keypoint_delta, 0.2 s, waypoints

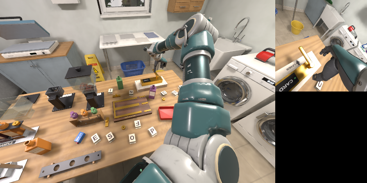R 182 453 690, 1 100 -1, 76 0 65, 78, tips 15 0 124, 24 91 126, 6 94 125, -10 40 67, -21 39 60. Base. Head -41 47. Camera 644, 0 73 68, 100 0 0

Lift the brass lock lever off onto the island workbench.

R503528505501501504494501498t500502500i500501500m501500500r500500500l500500500 B500500500
